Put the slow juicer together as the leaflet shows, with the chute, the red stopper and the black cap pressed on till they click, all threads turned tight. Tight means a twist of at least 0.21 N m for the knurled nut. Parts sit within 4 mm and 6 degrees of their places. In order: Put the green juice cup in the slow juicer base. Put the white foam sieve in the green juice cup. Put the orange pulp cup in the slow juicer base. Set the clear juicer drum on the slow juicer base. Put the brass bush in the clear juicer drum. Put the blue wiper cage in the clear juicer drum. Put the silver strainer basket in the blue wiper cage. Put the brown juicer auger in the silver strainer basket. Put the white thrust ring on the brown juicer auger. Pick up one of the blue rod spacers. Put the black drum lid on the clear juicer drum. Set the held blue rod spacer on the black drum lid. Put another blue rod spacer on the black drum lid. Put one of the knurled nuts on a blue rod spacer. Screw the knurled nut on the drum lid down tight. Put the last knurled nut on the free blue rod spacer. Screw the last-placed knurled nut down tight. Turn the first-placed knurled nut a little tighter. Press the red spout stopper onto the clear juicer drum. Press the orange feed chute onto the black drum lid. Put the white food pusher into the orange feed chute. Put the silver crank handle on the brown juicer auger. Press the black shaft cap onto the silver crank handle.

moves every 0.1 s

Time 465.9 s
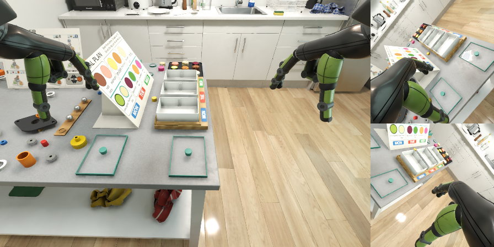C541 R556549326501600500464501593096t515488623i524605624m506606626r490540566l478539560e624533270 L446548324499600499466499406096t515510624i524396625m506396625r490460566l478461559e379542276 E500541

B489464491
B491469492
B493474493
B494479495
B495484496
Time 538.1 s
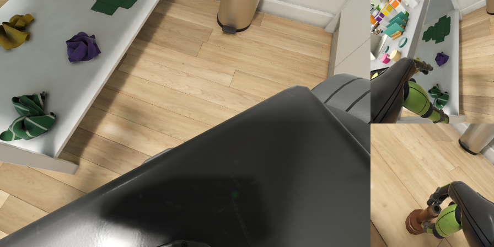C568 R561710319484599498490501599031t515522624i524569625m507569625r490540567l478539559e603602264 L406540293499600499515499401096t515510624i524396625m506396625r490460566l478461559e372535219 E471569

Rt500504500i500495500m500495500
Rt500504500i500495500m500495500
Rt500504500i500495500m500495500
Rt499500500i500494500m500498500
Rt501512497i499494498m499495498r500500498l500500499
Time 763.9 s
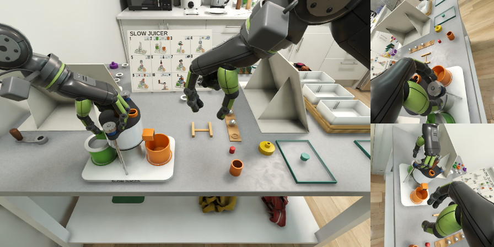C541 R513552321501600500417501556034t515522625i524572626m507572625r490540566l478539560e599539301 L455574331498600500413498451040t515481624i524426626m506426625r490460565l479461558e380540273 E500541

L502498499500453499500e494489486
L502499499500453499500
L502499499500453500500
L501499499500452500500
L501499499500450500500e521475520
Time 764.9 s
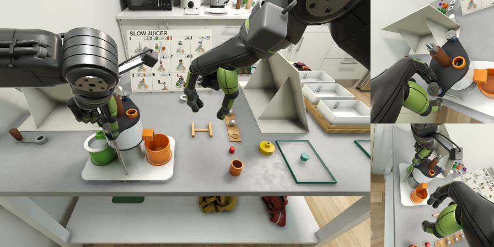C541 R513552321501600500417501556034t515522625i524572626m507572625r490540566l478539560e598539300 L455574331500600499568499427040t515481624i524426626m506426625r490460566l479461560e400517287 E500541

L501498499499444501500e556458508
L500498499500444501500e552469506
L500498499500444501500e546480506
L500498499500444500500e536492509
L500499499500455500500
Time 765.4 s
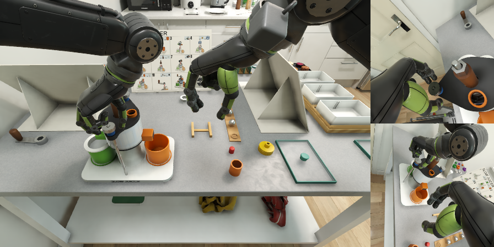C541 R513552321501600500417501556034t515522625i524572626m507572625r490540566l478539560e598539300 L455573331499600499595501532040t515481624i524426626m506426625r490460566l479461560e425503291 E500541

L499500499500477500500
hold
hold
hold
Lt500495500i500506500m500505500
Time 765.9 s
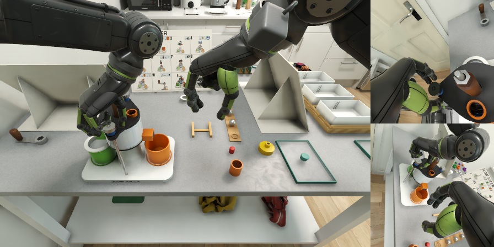C541 R513552321501600500417501556034t515522625i524572626m507572625r490540566l478539560e598539300 L455574331499600499591501542040t515481624i524426626m506426625r490460566l479461560e427504292 E500541

hold
Li500506500m500505500
Lt500496500i500506500m500505500
L500499499t500496500i500506500m500505500
Lt500496500i500502500m500505500
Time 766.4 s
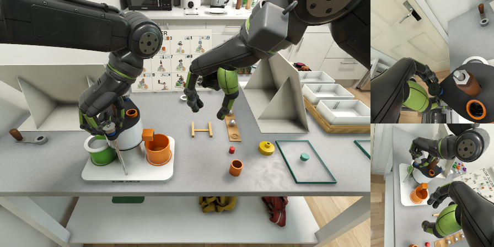C541 R513552321501600500417501556034t515522625i524572626m507572625r490540566l478539560e598539300 L455574331499600499591501542025t515474624i524434626m506434626r490460566l479461560e427504292 E500541

Lt500496500m500503500
Lt500498499i499505498m500502499
Lt500494498i499508498m500503498r500499498l500499498
Li499507498r500500497l501500497
L500499499500503500500m500504499r500500497l501500497
L501499499500511500500t501494499r500500497l501500498
L501499499500523500500i499506499m500503499r500500497l500500498
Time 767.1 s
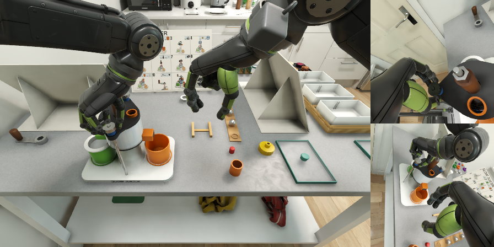C541 R513552321501600500417501556034t515522625i524572626m507572625r490540566l478539560e598539300 L455574331499600499595501531023t515472624i524435626m506435625r490460562l479461556e427504292 E500541

L500499499500538500500r500500497l500500498
L500499499500549500500e478494485
L500499499500553500500r500499498l500499498
L501499499500554500500
L501499499500553499500e459507480
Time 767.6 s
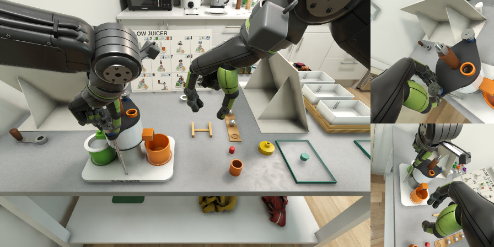C541 R513552321501600500417501556034t515522625i524572626m507572625r490540566l478539560e598539301 L455574331499600499588500452023t515473624i524435626m506435625r490459559l479460553e413503285 E500541

L501499498500553499500r500499499l500499499
L501499498500553500500e452520476
L501499498500553500500
L501499498500553500500e455533475
L501499498500551500500
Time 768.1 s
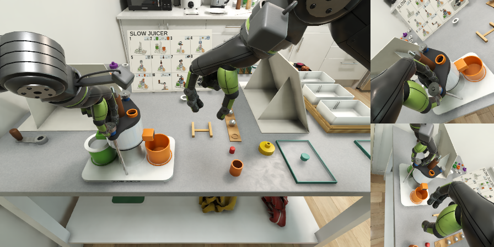C541 R513552321501600500417501556034t515522625i524572626m507572625r490540566l478539560e599539300 L455574331498600499497499400023t515473624i524435626m506435625r490458558l478459552e389515272 E500541

L501499498500548499500
L501500498500545499500e480526488
L501499498500543500500
L501499499500543500500e492527505
L500499499500544500500e496536515
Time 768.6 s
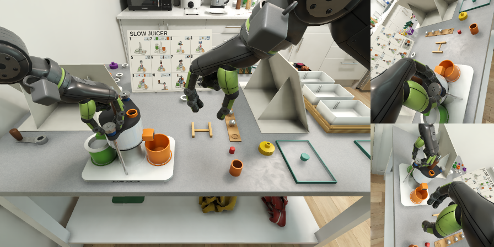C541 R513552321501600500417501556034t515522625i524572626m507572625r490540566l478539560e599539300 L455574331499600499424499435023t515473624i524435626m506435625r490458558l478459552e379530267 E500541

L500500499500546500500e502534522
L500500499500549500500
L500499499500551500500
L500499499500545500500
L500499499500525500500
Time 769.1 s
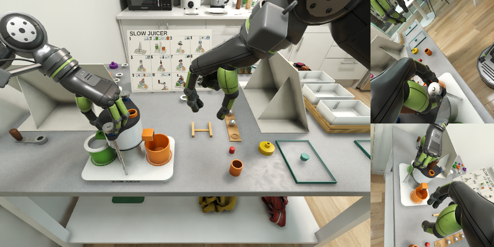C541 R513552321501600500417501556034t515522625i524572626m507572625r490540566l478539560e598539300 L455574331500600500401500513023t515473624i524435626m506435625r490458558l478459552e384540281 E500541

hold
L500499498
L500499498500500500500
hold
hold
Lt500496499i500503499m500501499
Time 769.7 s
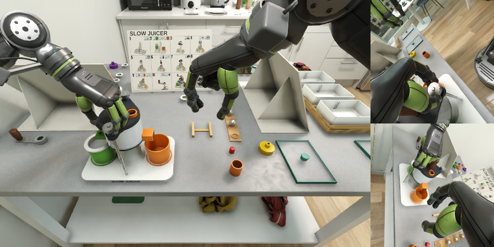C541 R513552321501600500417501556034t515522625i524572626m507572625r490540566l478539560e599539300 L455574331500600499401500515023t515473624i524435626m506435625r490458558l478459552e385541282 E500541

L500499499500499501500t500499500i500501500m500501500
L500499499500497501500t500502500i500498500m500498500
L500499499501494500500t500504500i500496500m500496500
L500499499501488500500t500508500i500490499m500492500r500500501l500500501
L501499499500480500500t500506500m500493500r500500503
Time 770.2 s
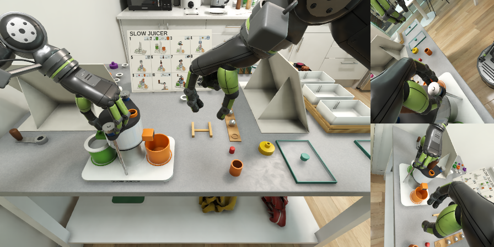C541 R513552321501600500417501556034t515522625i524572626m507572625r490540566l478539560e599539300 L455574331499600500400499505032t515477624i524430626m506431625r490458558l478459553e384540280 E500541

L501499498500466500500t500503500i500495499r500500504l501503503e487496480
L501499498500455500500r500500504l501502504
L501498498501452500500i500501500r499500503
L501499498501453500500l500500502e494488484
L501499499500454499500r500500502l500500502
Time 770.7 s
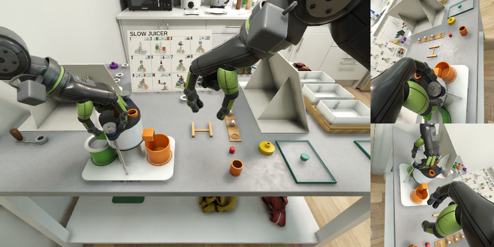C541 R513552321501600500417501556034t515522625i524572626m507572625r490540566l478539560e599539301 L455574331498600500425498434040t515480624i524426625m506426625r490459563l479461557e378537270 E500541

L502498499500455499500
L502499499500454500500l500500502
L501499499500452500500r500501501e518478517
L501499499500450500500
L502498500500449501500r500501501e534469528
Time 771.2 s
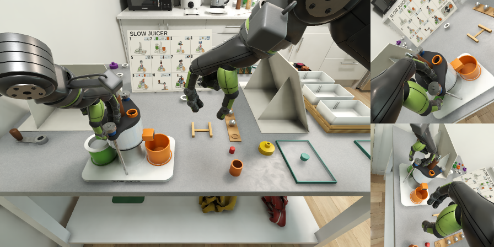C541 R513552322501600500417501556034t515522625i524572626m507572625r490540566l478539560e599539301 L455574331500600499494499400039t515480624i524426625m506426625r490459565l478461559e385527275 E500541

L502498500500448501500
L501499499500447501500
L501500499499447500500e547470522
L501499499499448500500e551464513
L501498499499448501500e550467509
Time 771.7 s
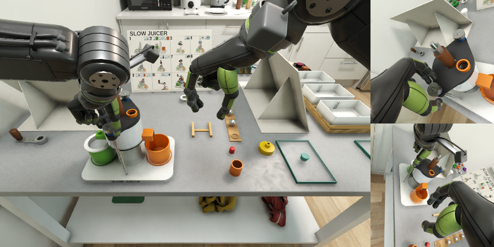C541 R513552321501600500417501556034t515522625i524572626m507572625r490540566l478539560e598539300 L455574331500600499585500447039t515480624i524426625m506426625r490460566l478461560e408510287 E500541

L501499498499448501500e547476508
L500498499500448501500e540485508
L500499500500448500500e534492507
L500499500500456500500e526496506
L499499499500476500500
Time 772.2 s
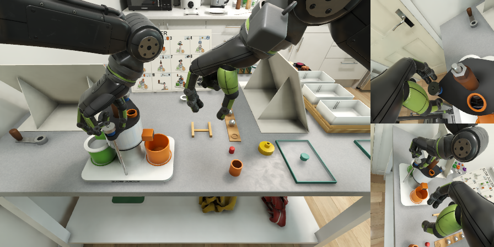C541 R513552321501600500417501556034t515522625i524572626m507572625r490540566l478539560e598539300 L455574331499600499593501537039t515480624i524426625m506426625r490460566l478461560e428503291 E500541

hold
L499499498
hold
Lt500495500i500505500m500505500
hold
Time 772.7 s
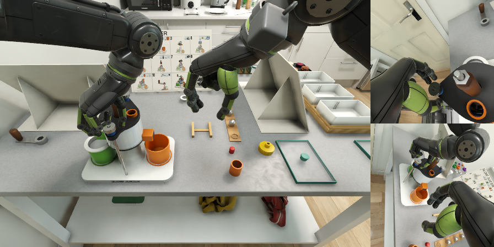C541 R513552321501600500417501556034t515522625i524572626m507572625r490540566l478539560e598539300 L455574331500600499591501542037t515479624i524427625m506427625r490460566l478461560e428503292 E500541

Li499505500m500505500
Lt500496500i499505500m500505500
Lt500496500i500504500m500505500
Lt500496500i500499500m500505500
Lt500496500i500499500m500499500
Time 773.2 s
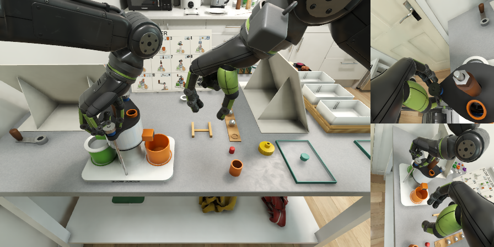C541 R513552321501600500417501556034t515522625i524572626m507572625r490540566l478539560e599539300 L455574331500600499591501542025t515473624i524432625m506434626r490460566l478461560e428503292 E500541

Lt500499500i500502500m500501500
Lt500495498i500505499m500504498r500500498l501500498
Lt501494498m500506498r500500497
L500500499500503500500i499505499r500500497l501500497
L500499499500510500500t500496499i499503499m500504499r500500497
L500499499501522500500r500500497l500500498
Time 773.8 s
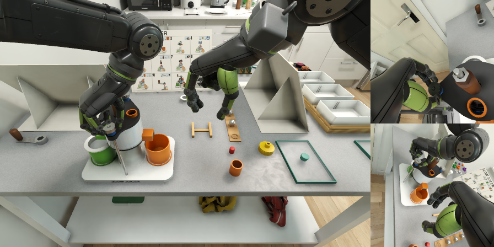C541 R513552321501600500417501556034t515522625i524572626m507572625r490540566l478539560e598539300 L455574331500600498593501536023t515472624i524433625m506435625r490460563l479461557e428503291 E500541

L500499499501538500500t500495499i500504499l500499498e487493489
L500499499500551500500t500494499m500504499r500499498
L500499499500556500500r500499498l500499498
L500499499500556500500e462502480
L500499499500556500500r500499498l500499498
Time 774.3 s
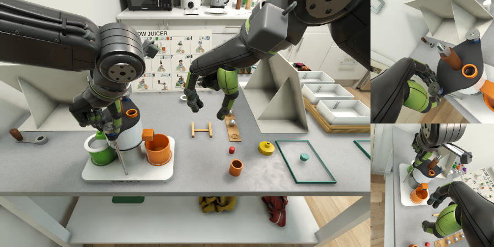C541 R513552321501600500417501556034t515522625i524572626m507572625r490540566l478539560e599540301 L455574331499600499586500449023t515472624i524433625m506435625r490459559l479460554e414501283 E500541

L501500499500556500500e451516477
L501500499500556499500
L501499499500555500500e450531475
L501500498500552500500
L501500498500550500500e465533480
